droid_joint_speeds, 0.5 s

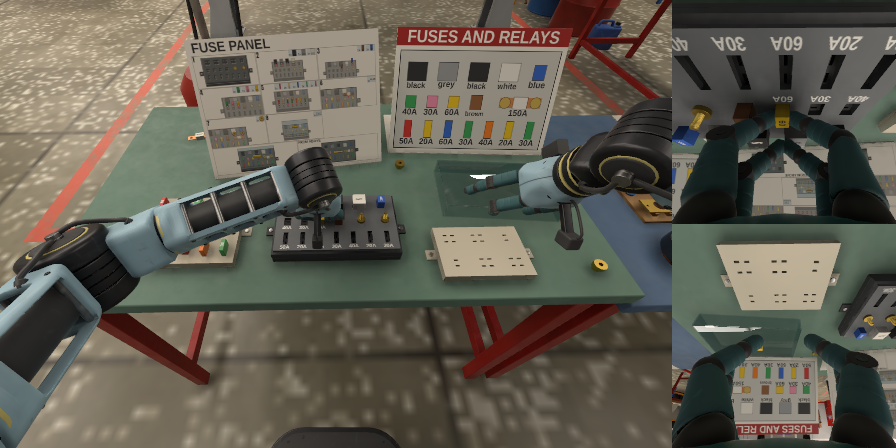R joints 65 80 -58 129 -111 77 138, 472 -296 170, 50 1 -86, -2 100 0, 41, tips 18 -29 131, 19 29 131, -19 66 131, -19 -66 131. L joints 62 20 -73 96 -144 87 159, 549 32 60, 50 1 -86, -1 100 1, 7, tips 18 10 129, 19 -13 130, -19 -4 130, -19 5 130. Torso joints 698. Base. Head 0 52. Camera 125 -1 542, 62 0 -78, 0 -100 0

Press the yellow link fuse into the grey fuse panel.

[0.00, 0.02, 0.00, 0.02, 0.00, 0.00, 0.01, 0.63, 0.000, 0.000, 0.000, 0.000, 0.000, 0.000, 0.000, 0.000, 0.000, 0.000, 0.000, 0.000, 0.03, 0.01, 0.03, 0.05, 0.03, 0.06, 0.00, 1.00, 0.000, 0.000, 0.000, 0.000, 0.000, 0.000, 0.000, 0.000, 0.000, 0.000, 0.000, 0.000, 0.001, 0.000, 0.000, 0.000, 0.00, 0.00]
